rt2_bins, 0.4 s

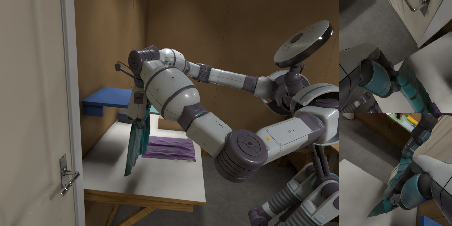R 778 -2 1175, 0 0 -100, 1 100 0, 0, tips 20 50 153, 30 60 154, 5 61 154. L 781 211 1168, 0 -67 -75, 0 -75 67, 0, tips 20 -50 153, 31 -62 155, 5 -62 155. Base. Camera 620 1102 1509, 4 -95 -32, -100 -7 7

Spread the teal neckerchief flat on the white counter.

0 134 122 127 119 128 128 254 128 128 128 128 128 128 128 128 128 135 120 123 128 128 128 255 128 128 128 128 128 128 128 128 128 128 128 128
